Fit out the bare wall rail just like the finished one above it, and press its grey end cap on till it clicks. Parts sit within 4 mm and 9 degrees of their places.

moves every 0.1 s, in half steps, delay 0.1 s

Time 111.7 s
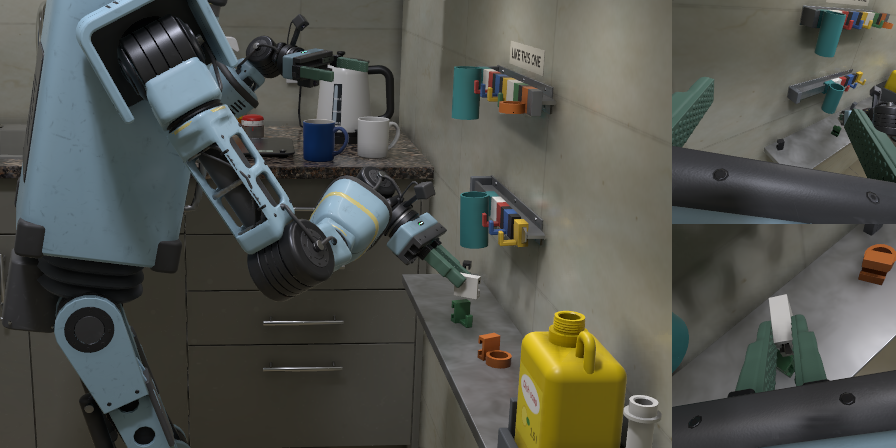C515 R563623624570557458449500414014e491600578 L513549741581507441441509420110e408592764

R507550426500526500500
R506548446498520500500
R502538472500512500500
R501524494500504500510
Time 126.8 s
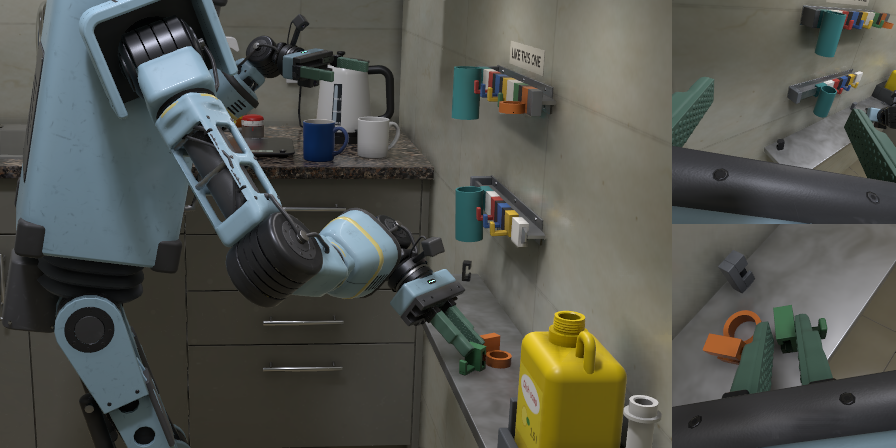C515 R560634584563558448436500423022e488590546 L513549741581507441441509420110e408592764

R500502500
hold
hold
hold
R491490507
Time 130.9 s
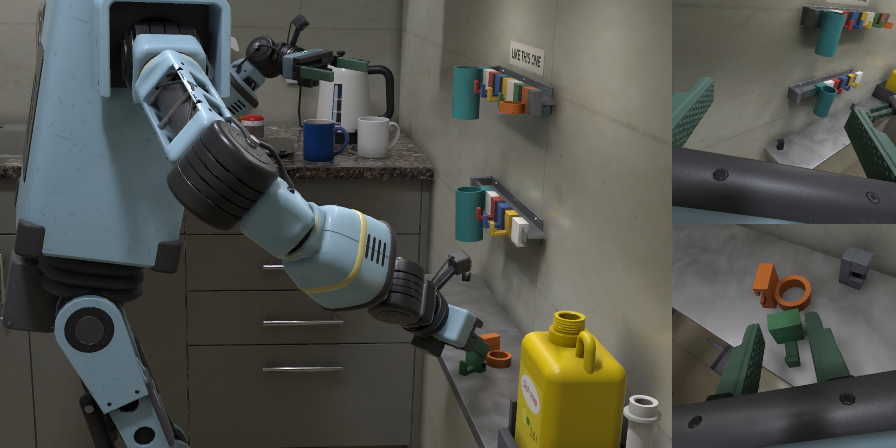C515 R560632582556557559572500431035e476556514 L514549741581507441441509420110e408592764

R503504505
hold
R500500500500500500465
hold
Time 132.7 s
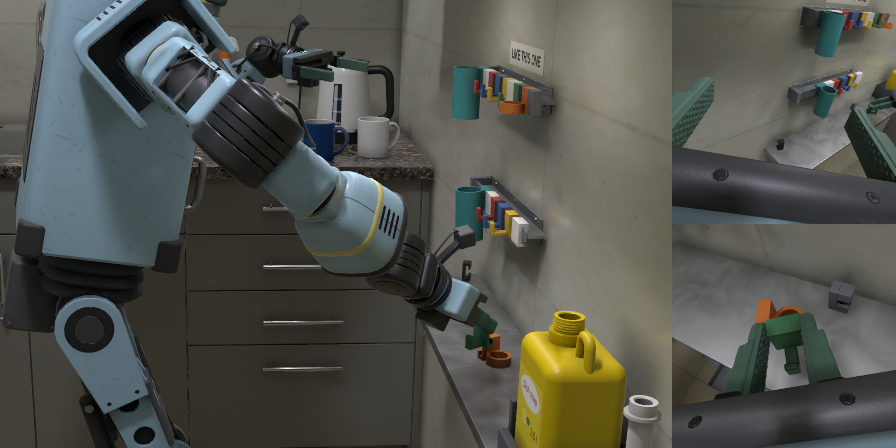C515 R563622583564557552563500422027e483542514 L513549741581507441441509420110e408592764

R520450501500528500500
R522440501498534500500
R522434503498538502500
R524430503500540502500
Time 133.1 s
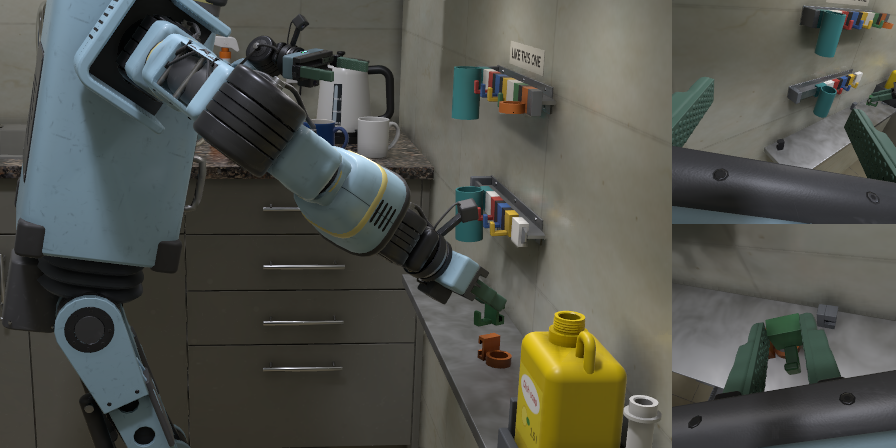C515 R567611584574557536544500410027e484539513 L513549741581507441441509420110e408592764

R524430503500540500500
R528432504500538498500
R531434507500536498500
R532448513500526500500
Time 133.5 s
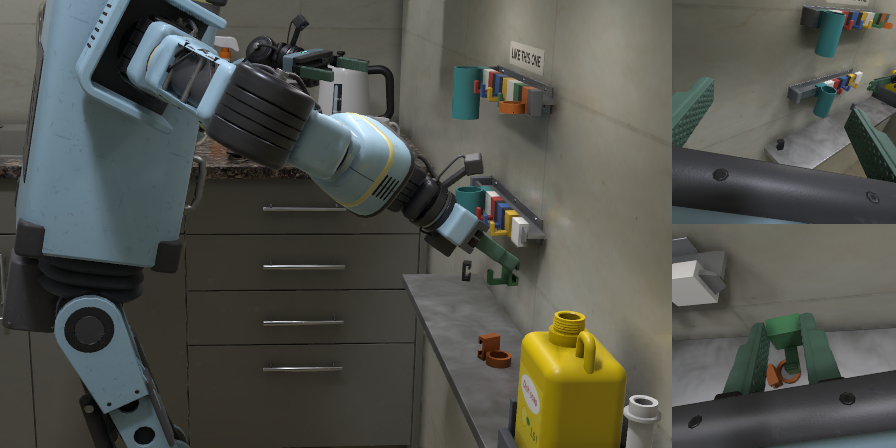C515 R572596584581557514517500401027e489539516 L513549741581507441441509420110e408592764

R534470515e533500521
R527486512
hold
hold
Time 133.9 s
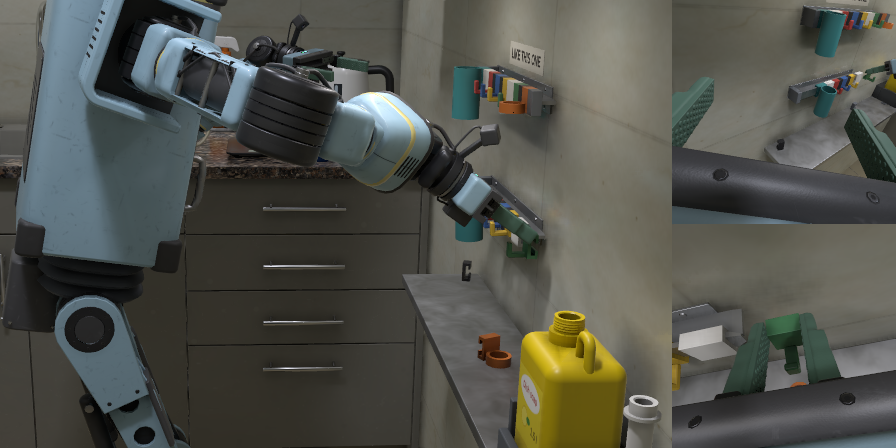C515 R578589587582557507509500400027e494539519 L514549741581507441441509420110e408592764

R500500500
hold
R500500502
R500500512
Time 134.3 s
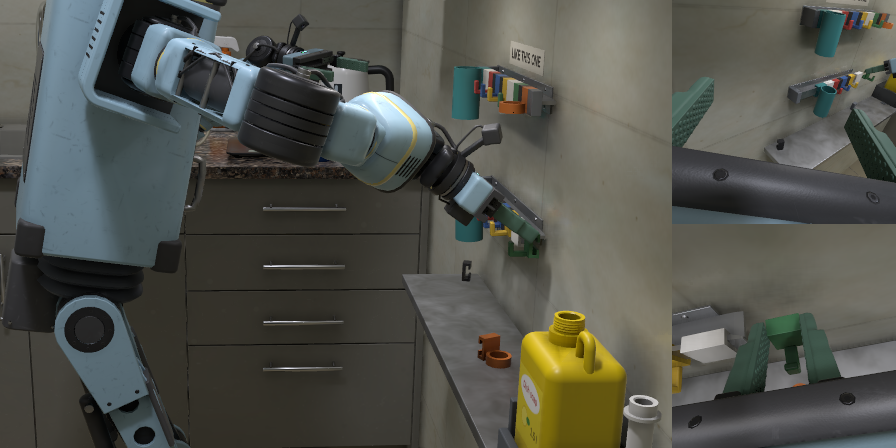C515 R578590587582557507509500400027e494539519 L513549741581507441441509420110e408592764

R499500522502498502500
R498500528
R500500530
R499500532
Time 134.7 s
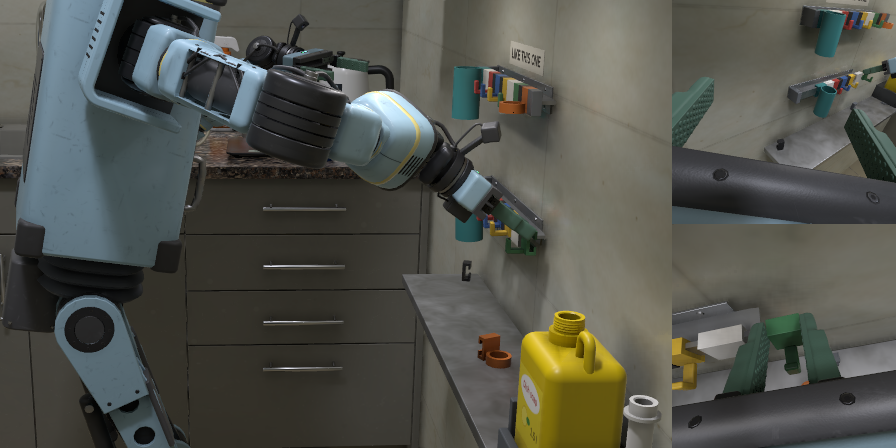C515 R578590593581558509510501401027e497541522 L513549741581507441441509420110e408592764

R498500530
R497500534
R497500538
R497500532
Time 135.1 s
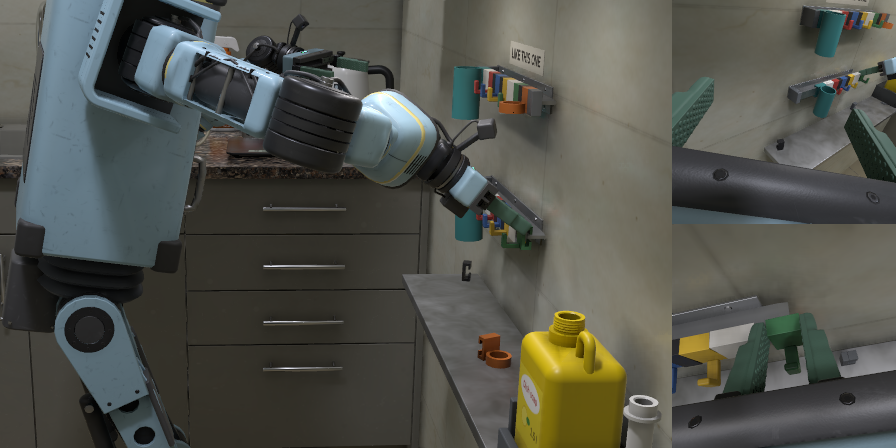C515 R578589600581558508510501400027e501543526 L513549741581507441441509420110e408592764

R497500524
R498500512
R499500504
hold
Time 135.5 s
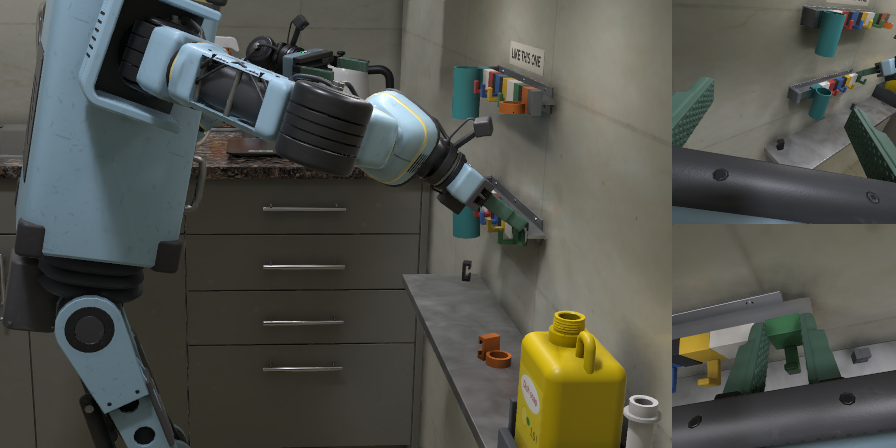C515 R577589603581558509510501401027e503544528 L513549741581507441441509420110e408592764

hold
R500500500500500500510
R500500500500500500507
hold
hold
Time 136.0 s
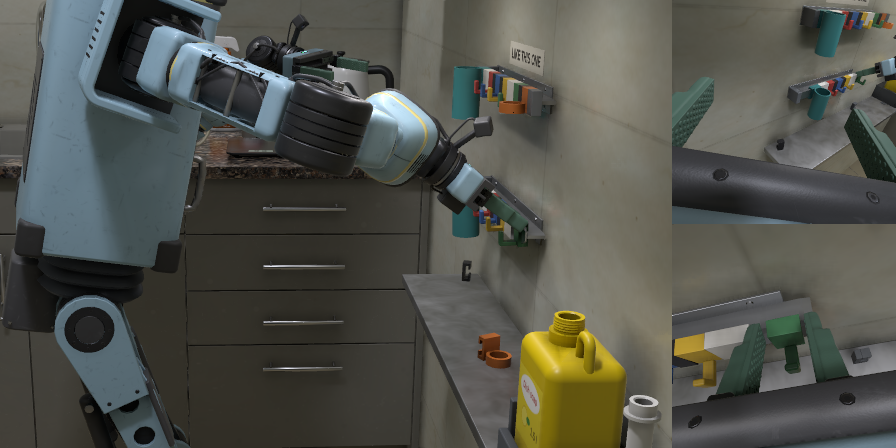C515 R577589603581558509510501401034e503544528 L513549741581507441441509420110e408592764

R496498499
R486488500
R471482504500502500497
R447492529500504500500
R432508553500508500500
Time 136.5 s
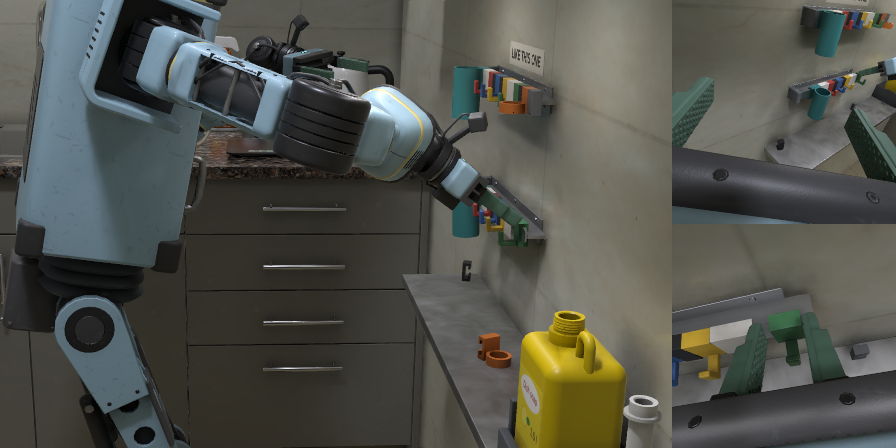C515 R573587604581558508509501400031e503544528 L513549741581507441441509420110e408592764

R433522573498510500500e549532564
R446530583498512500500
R464536592500510500500
R480544596500510500497
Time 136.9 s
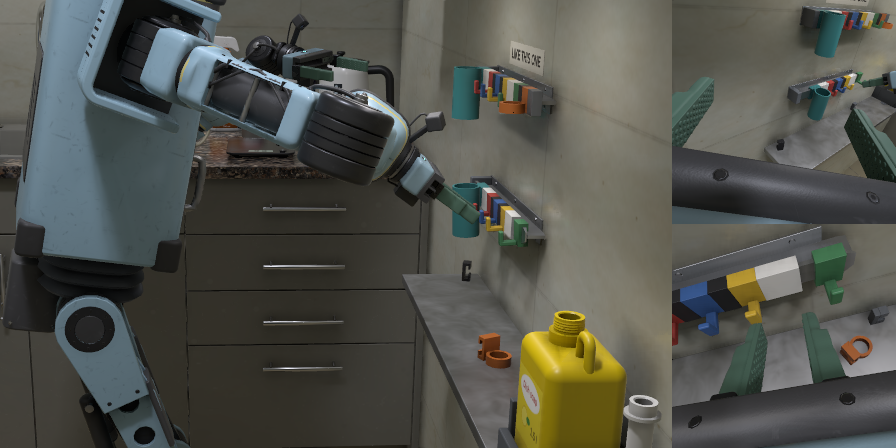C515 R559592620581558502502500400031e514553545 L513549741581507441441509420110e408592764

R488544597500510498497
R490544600500510500500
R492544598500508500500
R492544598500508500500
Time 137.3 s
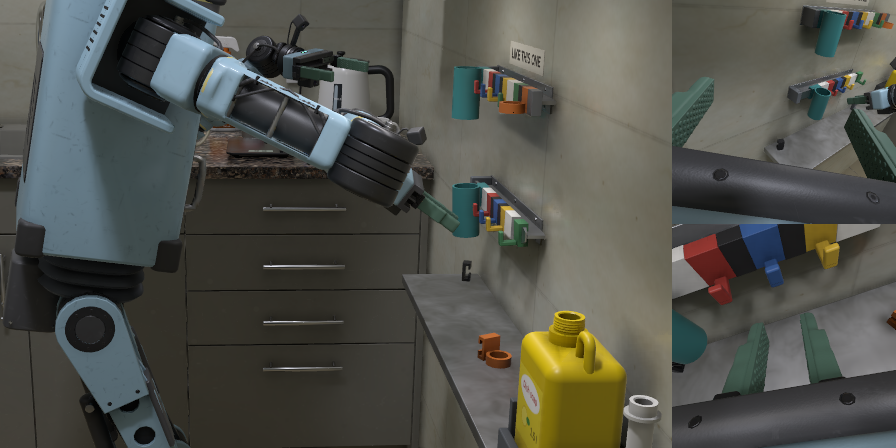C515 R557602641581558496494500400028e520564570 L514549741581507441441509420110e408592764

R492546598500508500500
R492544598500508500500e494528614
R492544598500508500500
R496544598500508498500
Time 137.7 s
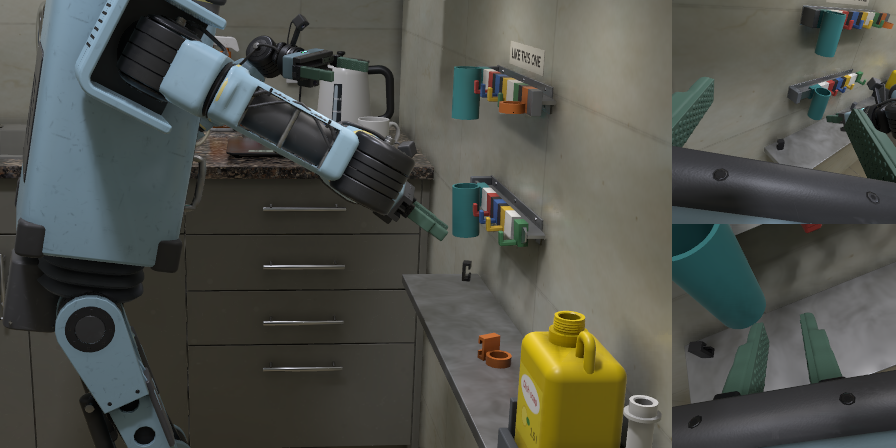C515 R555611662581558490488500401028e519571595 L514550741581507441441509420110e408592764

R508546596500508498500
R524544588500508500500
R536540574500508500500
R543536563500508500500
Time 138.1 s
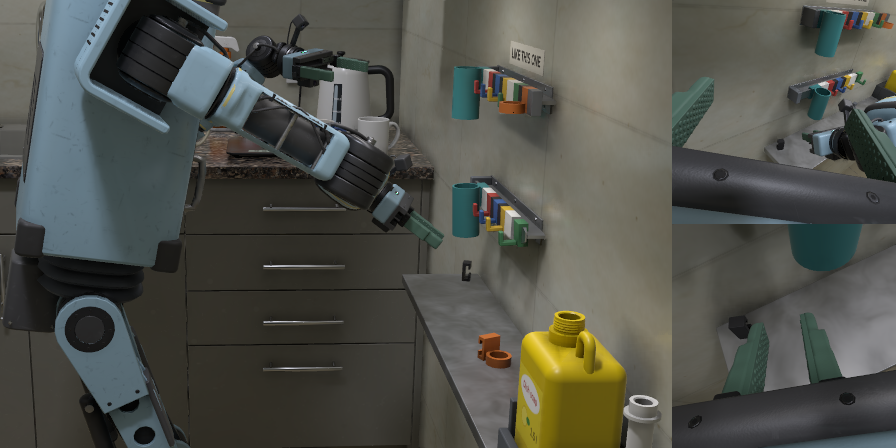C515 R558621682580557484481500402028e511573618 L513549741581507441441509420110e408592764

R541530550502506500500
R533522537502504500500
R523514524
hold
